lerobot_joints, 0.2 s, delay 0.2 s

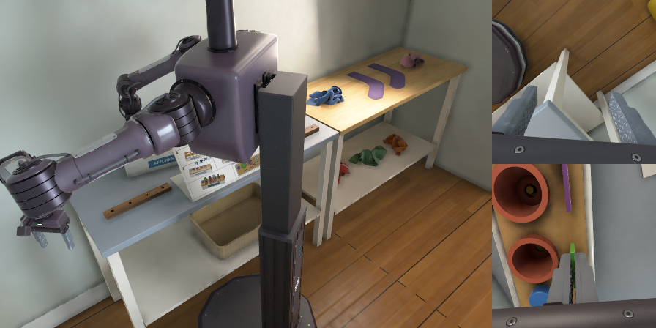R joints 77 25 -102 61 -69 -2 80, 569 -190 111, 0 0 -100, -73 69 0, 3. L joints 79 64 -99 92 -71 -5 43, 463 369 156, 0 0 -100, 96 28 0, 75. Torso joints 867. Base. Camera -375 843 985, 34 -73 -59, -92 -39 -4
{"right_j1.pos": 77.2, "right_j2.pos": 25.5, "right_j3.pos": -102.5, "right_j4.pos": 60.9, "right_j5.pos": -68.6, "right_j6.pos": -1.8, "right_j7.pos": 79.9, "right_grip.pos": 3, "left_j1.pos": 79.1, "left_j2.pos": 64.3, "left_j3.pos": -99.3, "left_j4.pos": 91.6, "left_j5.pos": -70.7, "left_j6.pos": -5.2, "left_j7.pos": 42.9, "left_grip.pos": 68, "t1.pos": 866.5, "forward.pos": 0.0, "left.pos": 0.0, "turn_left.pos": 0.0}

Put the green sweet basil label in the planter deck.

{"right_j1.pos": 76.0, "right_j2.pos": 25.0, "right_j3.pos": -102.6, "right_j4.pos": 59.6, "right_j5.pos": -67.2, "right_j6.pos": -1.8, "right_j7.pos": 79.1, "right_grip.pos": 0, "left_j1.pos": 79.1, "left_j2.pos": 64.3, "left_j3.pos": -99.3, "left_j4.pos": 91.6, "left_j5.pos": -70.7, "left_j6.pos": -5.2, "left_j7.pos": 42.9, "left_grip.pos": 68, "t1.pos": 866.5, "forward.pos": 0.0, "left.pos": 0.0, "turn_left.pos": 0.0}
